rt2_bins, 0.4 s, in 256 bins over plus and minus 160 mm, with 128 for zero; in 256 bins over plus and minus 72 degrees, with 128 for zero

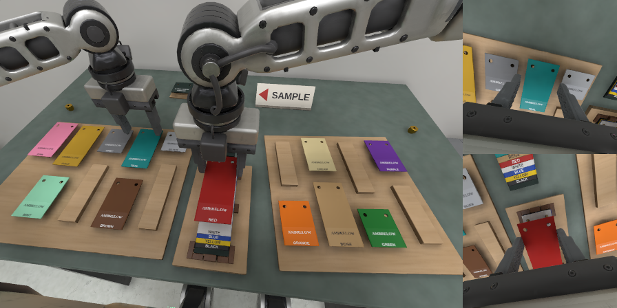R 317 49 77, 1 0 -100, -1 -100 0, 57. L 421 247 52, 0 0 -100, 1 -100 0, 63. Base. Head 6 52. Camera 115 8 374, 62 7 -78, 11 -99 0

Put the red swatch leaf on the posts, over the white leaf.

0 129 128 109 128 128 128 134 128 128 128 128 128 128 108 128 128 128 128 128
